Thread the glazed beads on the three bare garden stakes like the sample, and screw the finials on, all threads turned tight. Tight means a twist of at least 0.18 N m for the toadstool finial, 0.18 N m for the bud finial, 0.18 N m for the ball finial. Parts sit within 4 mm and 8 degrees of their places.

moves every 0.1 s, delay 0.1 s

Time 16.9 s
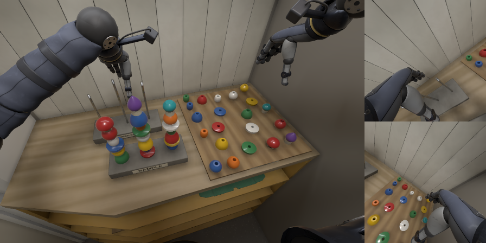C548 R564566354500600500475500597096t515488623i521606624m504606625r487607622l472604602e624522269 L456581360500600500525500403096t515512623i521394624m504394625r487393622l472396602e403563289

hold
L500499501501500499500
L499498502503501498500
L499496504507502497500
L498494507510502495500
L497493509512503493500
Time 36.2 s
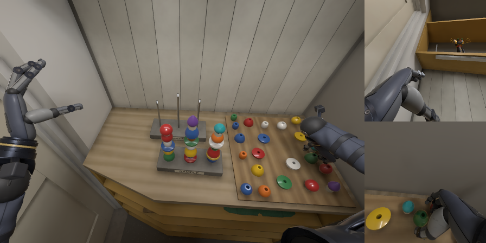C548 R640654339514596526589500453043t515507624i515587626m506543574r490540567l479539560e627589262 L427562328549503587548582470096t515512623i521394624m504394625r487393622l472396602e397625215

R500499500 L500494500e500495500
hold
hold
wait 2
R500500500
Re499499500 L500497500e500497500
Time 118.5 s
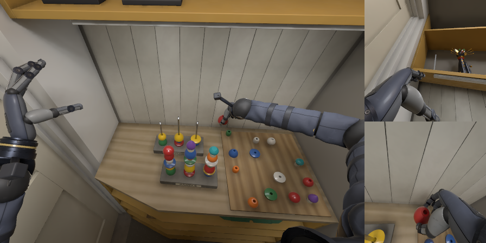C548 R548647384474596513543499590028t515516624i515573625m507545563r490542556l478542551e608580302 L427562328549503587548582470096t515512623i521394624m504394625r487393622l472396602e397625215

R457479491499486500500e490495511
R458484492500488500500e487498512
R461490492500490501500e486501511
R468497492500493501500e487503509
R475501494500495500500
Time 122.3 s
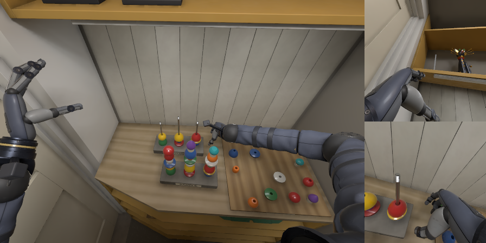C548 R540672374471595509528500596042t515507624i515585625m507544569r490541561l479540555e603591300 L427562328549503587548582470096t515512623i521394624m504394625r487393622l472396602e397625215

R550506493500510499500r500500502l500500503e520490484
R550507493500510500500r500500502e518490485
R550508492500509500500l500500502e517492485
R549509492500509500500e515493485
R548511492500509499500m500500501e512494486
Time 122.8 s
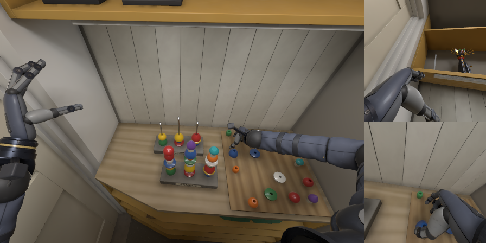C548 R568676370473595513545500589043t515507624i515587625m507543574r490541565l478540558e615586291 L427562328549503587548582470096t515512623i521394624m504394625r487393622l472396602e397625215

R547513492500508499500
R543515492500506500500
R537516493500504500500
R528517494500503500500
R519516496500502500500
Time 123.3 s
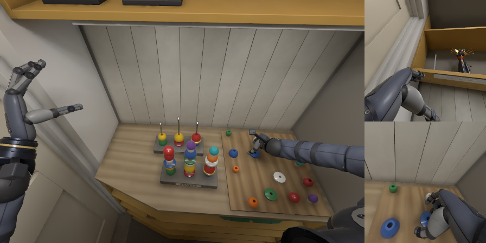C548 R592684366476596516556500583043t515507624i515587625m507543574r490541566l478540559e619585285 L427563328549503587548582470096t515512623i521394624m504394625r487393622l472396602e397625215

R510513498
R504509500
R501505500
hold
hold
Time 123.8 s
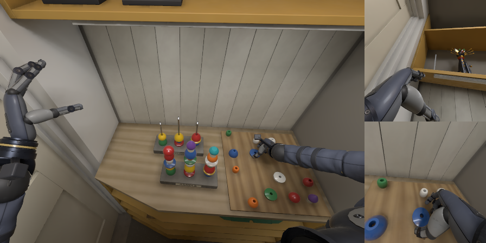C548 R598690365476596517558500582043t515507624i515587625m507543574r490541566l478540559e618588284 L427563328549503587548582470096t515512623i521394624m504394625r487393622l472396602e398625215

R500505499t500504500i500496500
R500510499t500505500i500495500
R500511500i500495500
R499508500t500504500i500495500
R500504500t500503500i500495500
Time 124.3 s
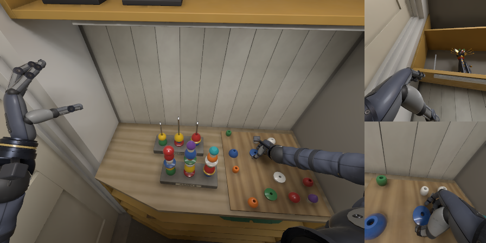C548 R598693365476596517558500582036t515511624i515582625m507543574r490541566l478540559e617591284 L427563328549503587548582470096t515512623i521394624m504394625r487393622l472396602e397625215

Rt500503500i500495500
Rt500499500i500495500
Rt500505500i500495500m500500499
Rt501512499i501489499m500500497r500500497l501500498
Rt501519497i501485497
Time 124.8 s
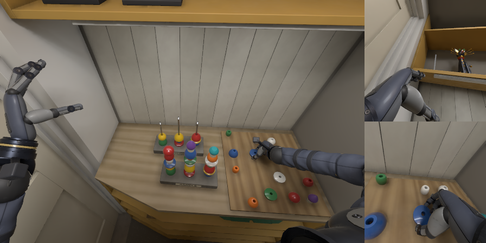C548 R598695365476596517558500582032t515513624i515577626m507543574r490541566l478540559e616592284 L427563328549503587548582470096t515512623i521394624m504394625r487393622l472396602e397625215

R500494500m500500497r500500497l501501497
R498486501t501519497i502482496m500500497r500500497
R491479506500501500500m500500497l500500498e505486504
R483475511500502500500m500500497r500500497l500500498e502487508
R473472517500502500500m500500497l500500498
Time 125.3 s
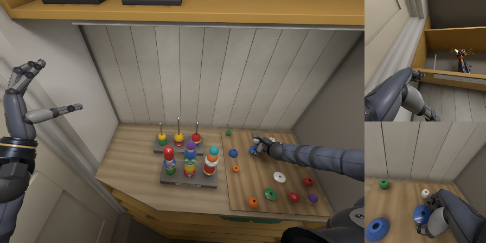C548 R595687367476595517559500581030t515515624i515577625m507543569r490541561l479540555e618588285 L427562328549503587548582470096t515512623i521394624m504394625r487393622l472396602e397625215

R464471521500502500500t500519497m500500497r500501497l500501498
R458472522500502500500
R457474521500503500500m500500497r500501498l500501498
R457475520500503500500
R456476520500503500500e479503522
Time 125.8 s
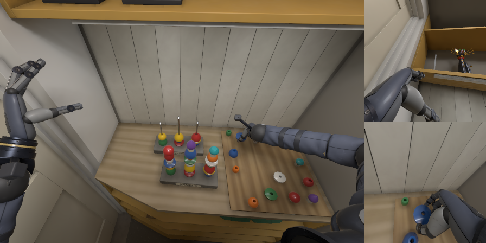C548 R575672378477596519563500578030t515515624i515577625m507543564r490541557l478541552e614586292 L427562328549503587548582470096t515512623i521394624m504394625r487393622l472396602e397625215

R454477518500503500500m500501499r500501499l500500499e476503523
R453478517500503500500e473504523
R453478516500504500500e471504523
R453479514500504500500
R452480512500503500500
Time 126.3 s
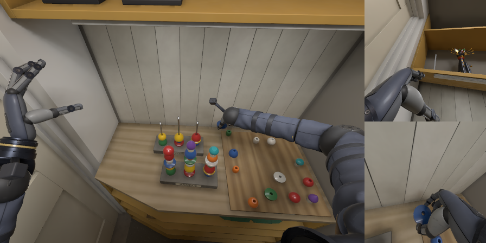C548 R549660388478596520568500574030t515515624i515577625m507544563r490542556l478541551e600588305 L427562328549503587548582470096t515512623i521394624m504394625r487393622l472396602e397625215

R451480511500503500500
R450481509500504500500e460500520
R450482507500504500500e458498519
R449483505500503500500e457498516
R449483503500503500500e456498513
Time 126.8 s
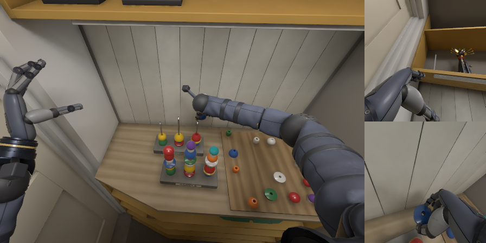C548 R522649393480596521572500569030t514515624i515577625m507544563r490542556l478541551e579590316 L427562328549503587548582470096t515512623i521394624m504394625r487393622l472396602e397625215

R448484500501503500500e454497511
R448487497501503500500
R448489493500502500500t502519497m500501500r499501499
R449491488500502500500
R453494484
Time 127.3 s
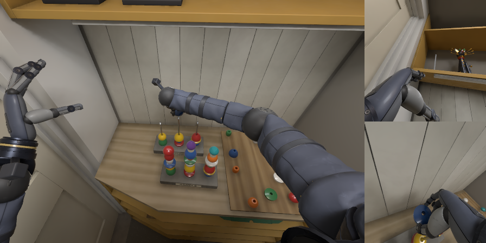C548 R493642392481596522576500565031t515515624i515577625m507545563r490543556l478541551e554588321 L427563328549503587548582470096t515512623i521394624m504394625r487393622l472396602e398625215

R459498481500501500500e466498497
R469502480500501500500
R479504481
R488505486
R494504491
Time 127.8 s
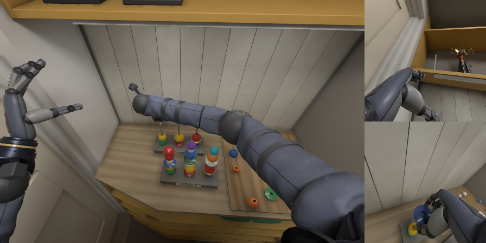C548 R475643381481596523577500564031t515515624i515577625m507545563r490543556l478542551e536589319 L427562328549503587548582470096t515512623i521394624m504394625r487393622l472396602e398625215

R498502496
hold
hold
R500502500
R501506500
R501511500
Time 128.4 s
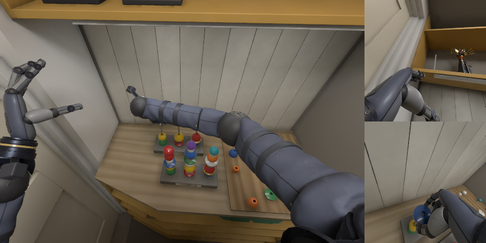C548 R474644380481596523577500564031t515515624i515577625m507545563r490543556l478542551e536590318 L427562328549503587548582470096t515512623i521394624m504394625r487393622l472396602e397625215

R501516500
R500524500
R500531500
R500534499e490510492
R500532500e489508492
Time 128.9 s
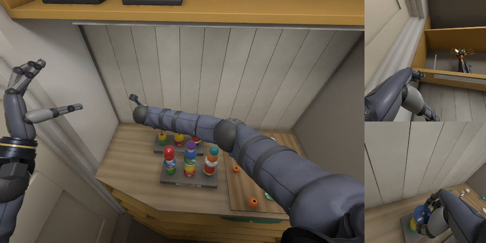C548 R474655380481596522577500564031t515515624i515576625m507545563r490543556l478542551e533595315 L427562328549503587548582470096t515512623i521394624m504394625r487393622l472396602e397625215

R500528500
R501522500
R500515499
R500509499
R500504500
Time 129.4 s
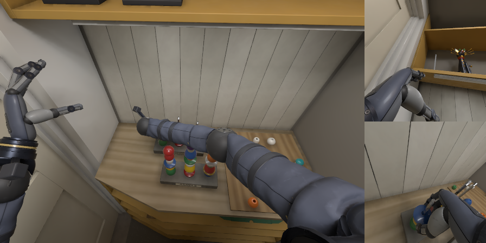C548 R474669380481596522577500564031t515515624i515576625m507545563r490543556l478542551e528599311 L427563328549503587548582470096t515512623i521394624m504394625r487393622l472396602e398625215

hold
hold
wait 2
R500501500t501514498i501486498
R500500500t500505500i500495500
R501493499t500499500i500501500
